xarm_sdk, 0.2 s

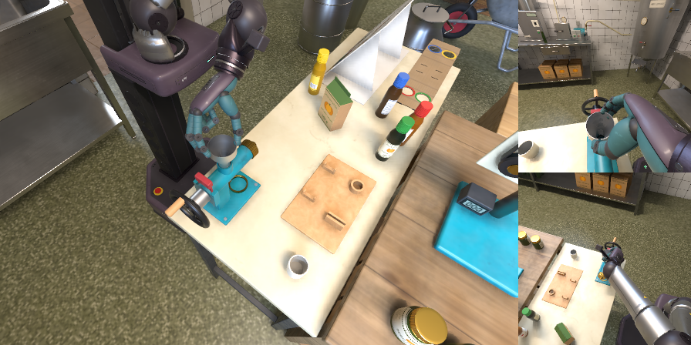R 445 -212 222, 49 -30 -82, -50 -86 2, 50, tips 16 15 125, 24 81 126, 5 80 125, -10 43 56, -22 42 51. Base. Camera 677 -454 649, -26 46 -85, 83 55 4
arm.set_servo_cartesian([444.7, -212.1, 221.7, 178.6, -35.1, -29.3])
arm.set_gripper_position(446)
arm.move_thumb(16.2, 15.1, 124.5)
arm.move_index(24.3, 81.1, 125.7)
arm.move_middle(5.3, 79.9, 124.9)
arm.move_ring(-9.9, 43.1, 56.1)
arm.move_little(-21.9, 41.8, 50.6)
base.move(0.0, 0.0, 0.0)

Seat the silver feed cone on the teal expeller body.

arm.set_servo_cartesian([444.4, -211.7, 219.9, 178.7, -35.0, -29.4])
arm.set_gripper_position(318)
arm.move_thumb(15.7, 25.1, 123.5)
arm.move_index(23.3, 75.1, 125.1)
arm.move_middle(6.1, 76.4, 124.4)
arm.move_ring(-10.0, 43.3, 56.0)
arm.move_little(-21.5, 41.8, 50.6)
